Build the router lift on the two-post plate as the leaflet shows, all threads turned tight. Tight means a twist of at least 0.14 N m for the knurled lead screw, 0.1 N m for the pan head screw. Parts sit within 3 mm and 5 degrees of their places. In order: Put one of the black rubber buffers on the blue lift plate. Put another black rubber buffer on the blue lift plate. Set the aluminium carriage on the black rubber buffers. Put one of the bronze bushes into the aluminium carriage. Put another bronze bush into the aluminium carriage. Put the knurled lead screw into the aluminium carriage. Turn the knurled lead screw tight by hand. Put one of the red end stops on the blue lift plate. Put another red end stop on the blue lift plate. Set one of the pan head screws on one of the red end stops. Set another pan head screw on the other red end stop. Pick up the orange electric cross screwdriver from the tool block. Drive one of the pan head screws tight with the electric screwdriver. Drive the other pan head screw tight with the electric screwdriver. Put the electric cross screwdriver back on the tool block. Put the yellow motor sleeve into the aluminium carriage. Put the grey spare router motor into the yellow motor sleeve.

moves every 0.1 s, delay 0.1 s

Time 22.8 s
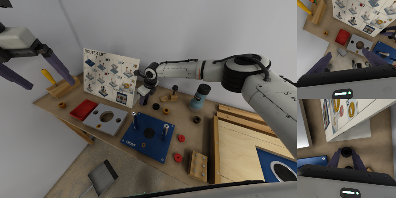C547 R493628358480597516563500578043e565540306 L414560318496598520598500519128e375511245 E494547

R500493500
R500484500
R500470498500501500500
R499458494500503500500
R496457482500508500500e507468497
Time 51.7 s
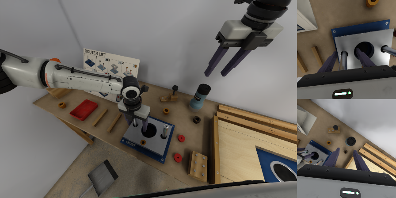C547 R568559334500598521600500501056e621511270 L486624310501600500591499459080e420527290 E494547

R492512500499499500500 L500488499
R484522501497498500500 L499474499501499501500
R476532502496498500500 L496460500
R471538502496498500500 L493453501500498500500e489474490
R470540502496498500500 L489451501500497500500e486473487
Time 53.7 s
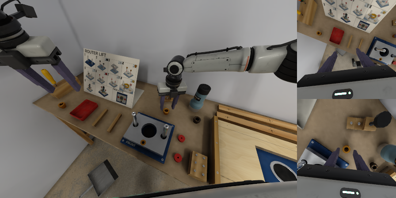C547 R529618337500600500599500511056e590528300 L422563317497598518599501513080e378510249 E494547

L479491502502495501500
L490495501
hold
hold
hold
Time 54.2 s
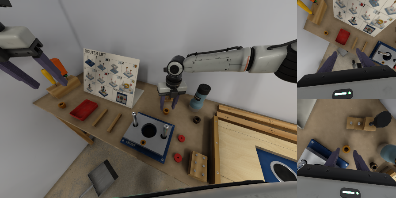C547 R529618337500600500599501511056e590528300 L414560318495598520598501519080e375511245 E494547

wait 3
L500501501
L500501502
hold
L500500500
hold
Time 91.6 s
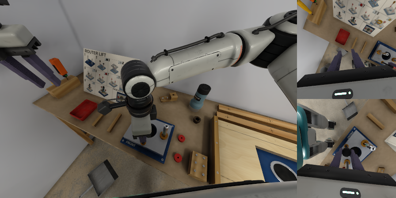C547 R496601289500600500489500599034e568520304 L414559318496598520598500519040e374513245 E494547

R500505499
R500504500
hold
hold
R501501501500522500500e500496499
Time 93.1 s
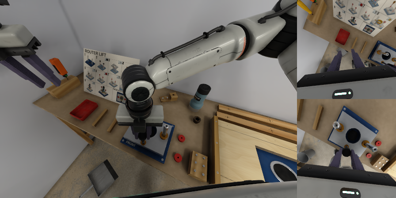C547 R495603288500600500599500488034e566513302 L414559318496598520598500519040e375513245 E494547

R501502501500553500500
R501502501500553500500
R501502501500550500500e497488495
R501502501500531500500
R501502501500512500500
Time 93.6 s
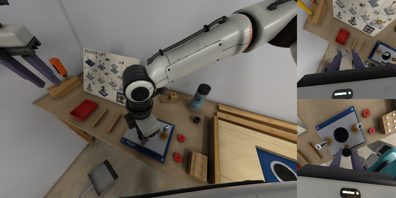C547 R495603288499600500549500413034e565507300 L414559318496598520598500519040e374513245 E494547

hold
hold
R500500500
hold
hold
hold
R500500500500500500512
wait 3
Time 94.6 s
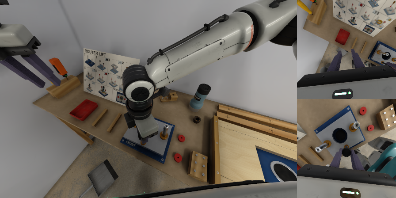C547 R495603288499600500545500411034e564506299 L414559318496598520598500519040e374513245 E494547

R500500500500498500500
R500501501501481500500
R501501501501460500500
R501501500500449500500
R500501500500446500500e503510504
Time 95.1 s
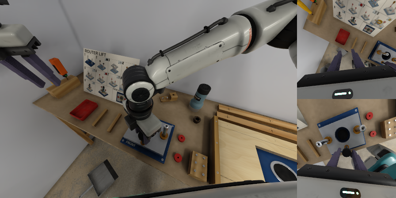C547 R495603289499600500570501428046e565509300 L414559318496598520598500519040e374513245 E494547

R500501500501446500500
R500500500501446500500
R500500500500446500500
R500500501500446500500e502507502
R500500500500446500500
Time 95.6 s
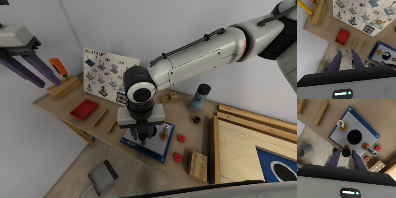C547 R495603289499600500595501532046e567515302 L414559318496598520598500519040e374513245 E494547

R500500500501446500500
R500500500501446500500
R500500500500446500500e501507502
R500500500500446500500
R500500500501446500500
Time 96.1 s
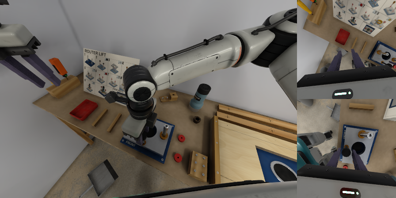C547 R495603289499600499532501595046e568519303 L414559318496598520598500519040e374513245 E494547

R500500500501446500500e499505501
R500500500500446500500
R500500500500446500500
R500500500500445501500
R500500500501445501500e501505501
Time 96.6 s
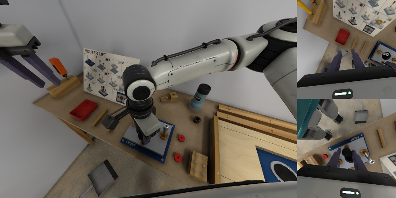C547 R496603289500600499436501577046e569523304 L414559318496598520598500519040e375513245 E494547

R500501500501446500500
R500501499501446500500
R500500500500446500500e501504501
R500499500500446500500
R500500500500446500500
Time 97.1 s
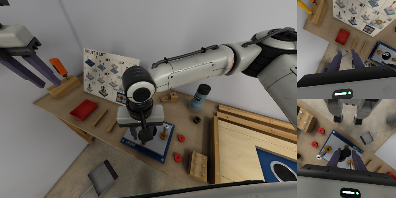C547 R496603289500600499401500484046e569527305 L414559318496598520598500519040e374513245 E494547

R500501500501446500500e502504501
R500500501501446501500
R500500500500446500500
R500500500500447500500e500503500
R500500500500464500500
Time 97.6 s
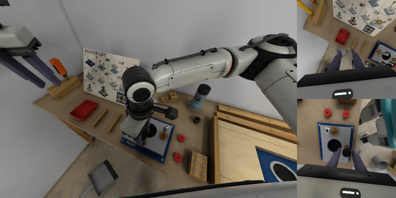C547 R496603289500600500462500407046e569530305 L414559318496598520598500519040e374513245 E494547

R500500500500486500500
hold
hold
R500500500500500500460
R500500500500500500460
R500500500500500500460
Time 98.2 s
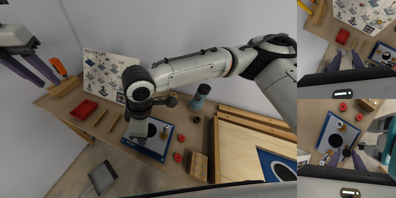C547 R495603289500600500494500400046e569529305 L414559318496598520598500519040e374513245 E494547

R500500500500500500464
R500500501500502500500
R500500501500519500500
R500500501500540500500
R500500501500551500500e499493499
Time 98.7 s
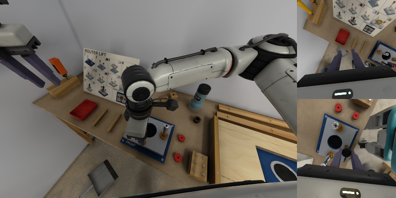C547 R495603288500600500474500403034e569530305 L414559318496598520598500519040e374513245 E494547

R500500501500554500500
R500500501500555500500
R500500501500555500500
R500500501500555500500e499494499
R501500501500555500500
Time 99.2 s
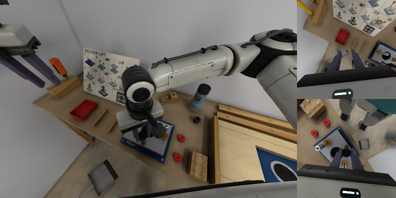C547 R495603288500600500402500481034e568527305 L414559318496598520598500519040e374513245 E494547

R501500501500554500500
R501500501500554500500e500494499
R501500501500555499500
R501500501500555499500
R501500501500555499500e499493499
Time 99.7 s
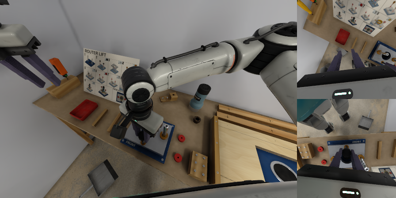C547 R495603288500600500426500567034e568525305 L414559318496598520598500519040e374513245 E494547

R501500501500555499500
R501500501500554499500
R501500501500554499500e498491498
R501500501500555500500
R501500501500555500500
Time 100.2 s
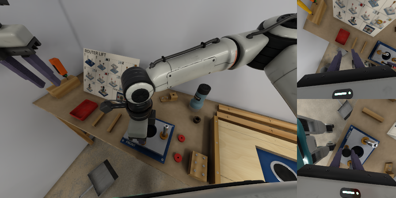C547 R495603289500600500518500598034e567521304 L414559318496598520598500519040e374513245 E494547

R501500500500555500500e498491498
R501500500500554500500
R501501500499554500500
R501501500499554500500e499491497
R501501500500554500500
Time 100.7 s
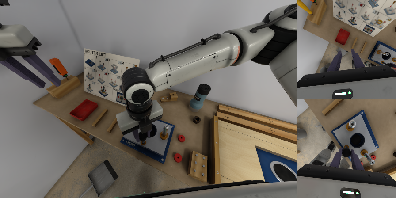C547 R495604289500600500597500525034e566516303 L414559318496598520598500519040e374513245 E494547

R501501500500554500500
R501501500500554500500e498490497
R501501500500554500500
R500501500500554500500
R500501500500553500500e497490496
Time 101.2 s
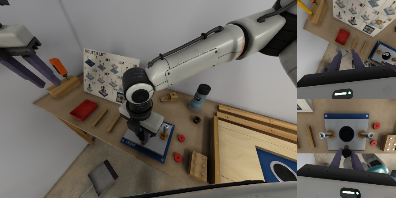C547 R495604289500600500579500438034e565512301 L414559318496598520598500519040e374513245 E494547

R500501500500536500500
R500500500500514500500
R500500500500503500500
hold
R500500500500500500512
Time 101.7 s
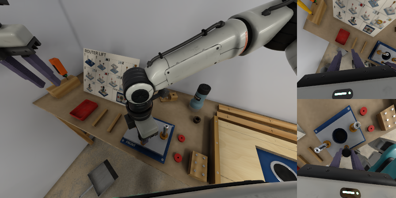C547 R495604288500600500546500411034e564509300 L414559318496598520598500519040e374513245 E494547

hold
hold
hold
R500500500500498500500
R500500500500481500500
R500500500500460500500e503507503
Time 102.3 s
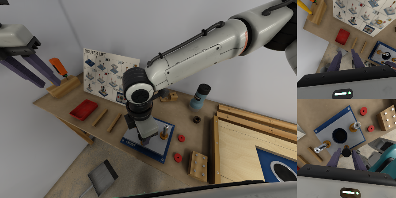C547 R495604288500600500547500412046e564509300 L414559318496598520598500519040e374513245 E494547

R500500500500449500500
R500500500500446500500
R500500500500446500500e502509503
R500500501500446500500
R500500500500446500500
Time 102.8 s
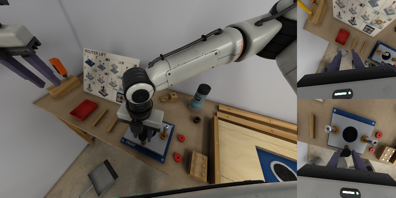C547 R495604288500600500598500482046e566514302 L414559318496598520598500519040e374513245 E494547

R500501500500446500500e502510503
R500501500500445500500
R499500500500445500500e501506502
R500500500500446500500
R500500500500446500500
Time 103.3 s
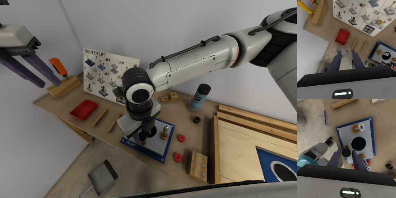C547 R495604289500600500558500581046e567520304 L414559318496598520598500519040e374513245 E494547

R500500500500446500500e500505501
R500500500500446500500
R500500500500446500500
R500500500500446500500
R500500500500446500500e500505501
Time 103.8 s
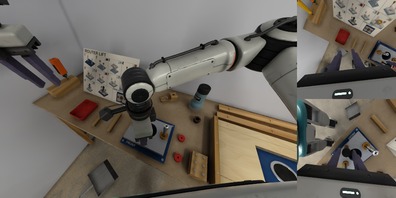C547 R495604289500600499470501595046e567523304 L414559318496598520598500519040e374513245 E494547

R500500500500446501500
R500500500500445501500
R500500500500445500500e501504501
R500500500500446500500
R500500500500446500500
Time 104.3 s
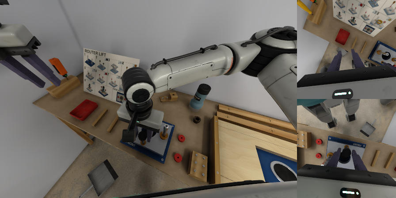C547 R495604289500600500401500513046e568527305 L414559318496598520598500519040e374513245 E494547

R500500500500446500500e499502500
R499500500500446501500
R499500500500446501500
R500500500500446500500
R500500500501446500500e501502501
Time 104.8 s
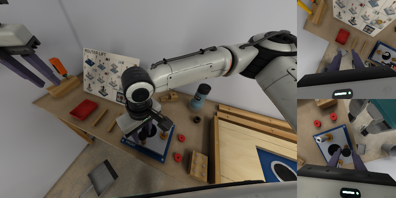C547 R495604288500600500429500429046e568529305 L414559318496598520598500519040e375513245 E494547

R500500500500447500500
R500501500500464500500
R500500500500486500500
R500500500500497500500
R500500500
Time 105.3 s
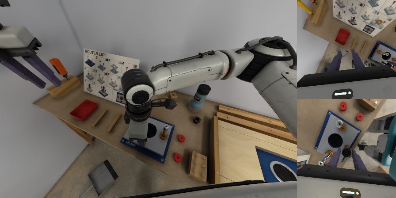C547 R495605288500600500495500400046e568531306 L414560318496598520598500519040e374513245 E494547

R500500500500501500460
R500500500500501500460
R500500500500500500460
hold
R500500500500500500490
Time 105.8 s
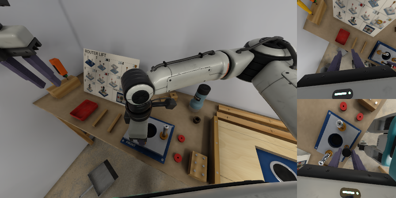C547 R495605288500600500495500400035e568531306 L414559318496598520598500519040e374513245 E494547

R500500500500500500490
R500500500500501500490
R500500500500518500500
R500500500500540500500e499494499
R500500500500552500500
R500500500500554500500
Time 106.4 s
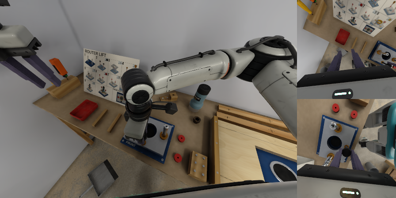C547 R495604288500600500466500406034e568530305 L414559318496598520598500519040e374513245 E494547

R500500500500554500500
R500500500500554500500e498494499
R500500500501554500500 L500500500
R500500500501554500500
R500500500500555500500
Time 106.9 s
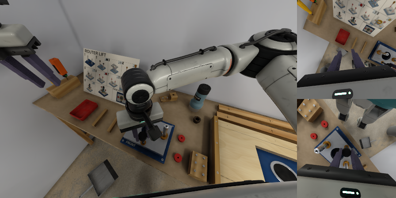C547 R495604289500600501401500490034e568527305 L414559318496598520598500519040e374513245 E494547

R500500500500555500500e498494499
R499500500500554500500
R499500500500554500500
R499500500500554500500e498494499
R499500500500554500500
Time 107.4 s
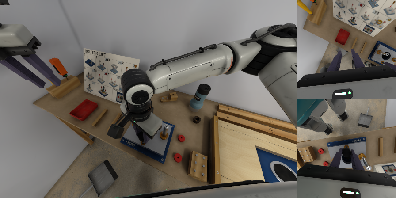C547 R495605289501600500440500580034e567524305 L414559318496598520598500519040e374513245 E494547

R499501500500555500500
R499501500500555500500e499494499
R499501500500554500500
R499501500500554500500e498492498
R499501500500554500500
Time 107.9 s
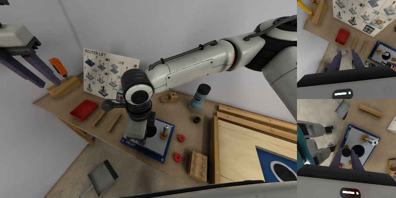C547 R495605288501600500528500596034e567522304 L414559318496598520598500519040e374513245 E494547

R499501501500554500500
R499501501500554500500
R499501501501555500500e498491498
R499501501501555500500
R499501501500554500500e497490497
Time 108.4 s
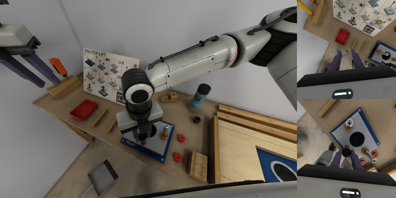C547 R495605288500600499597500526034e566518303 L414559318496598520598500519040e374513245 E494547

R500501501500554500500
R500501501500554500500
R500501501500554499500
R500501501500553499500e495488496
R500501501500536500500
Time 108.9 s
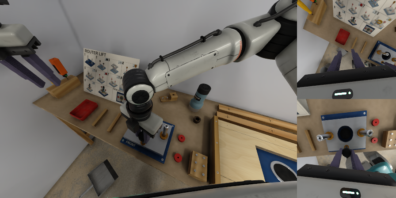C547 R495605288500600499565500424034e565512301 L414559318496598520598500519040e374513245 E494547

R500501500500514499500
hold
R500500500500500500500
hold
R500500500500500500512
hold
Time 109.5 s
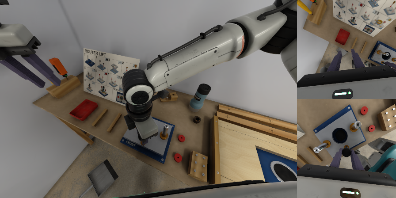C547 R495605288500600500546500411034e564511301 L414559318496598520598500519040e375513245 E494547

hold
hold
R500500500500498500500
R500500500500481500500
R500500500500460500500
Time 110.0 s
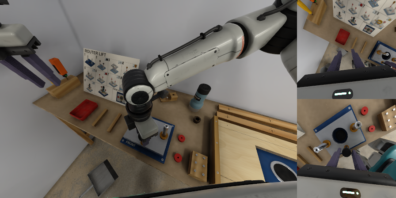C547 R495605288500600500551500414046e564511301 L414559318496598520598500519040e375513245 E494547

R500501500500449500500
R500501501500446500500e502509503
R500500500500446500500
R500499500500446500500
R500500500500445500500e501508502
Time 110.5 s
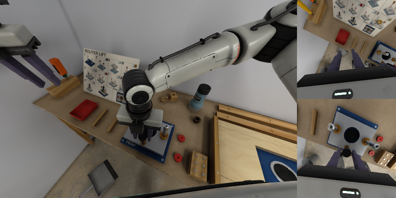C547 R495605288500600500600500503046e566517303 L414559318496598520598500519040e375513245 E494547

R500501500500446500500
R500500500500446500500
R500500500500446500500e501507502
R500500500500446500500
R500500500501445500500
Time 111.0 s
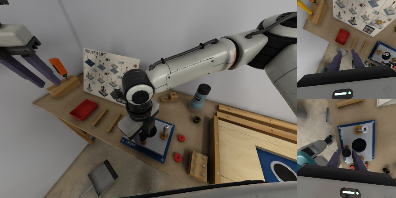C547 R495605289500600500558500582046e567521304 L414559318496598520598500519040e374513245 E494547

R500500500501445500500e501504501
R500500500500446500500
R500500500500446500500
R500500500500446500500e501505501
R500500500500446500500
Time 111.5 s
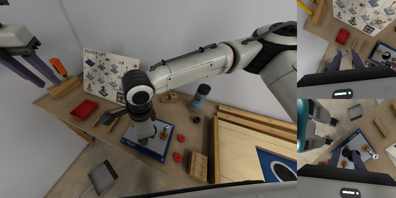C547 R495605288500600500459500591046e567524305 L414559318496598520598500519040e374513245 E494547

R500500500500446500500
R500500500500446500500e502505501
R500500500500445500500
R500500500500445500500e500502500
R500501500500446501500
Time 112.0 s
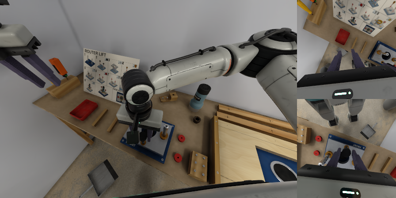C547 R495605288500600500401500512046e568527305 L414559318496598520598500519040e374513245 E494547

R500500500500446501500
R500500500500446500500
R500500500501446500500e498500500
R500500500500446500500
R500500500500445500500
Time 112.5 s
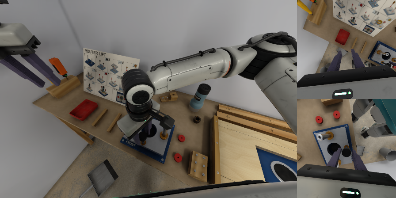C547 R495605288500600500438500422046e568529305 L414559318496598520598500519040e375513245 E494547

R500500500500447500500
R500500500500464500500
R500500500500486500500
hold
hold
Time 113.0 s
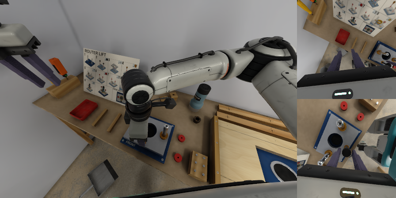C547 R495605288500600500497500400046e568531306 L414559318496598520598500519040e374513245 E494547

R500500500500500500460
R500500500500500500460
R500500500500500500460
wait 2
R500500500500500500490
R500500500500509500490
R500500500500530500490e501496500
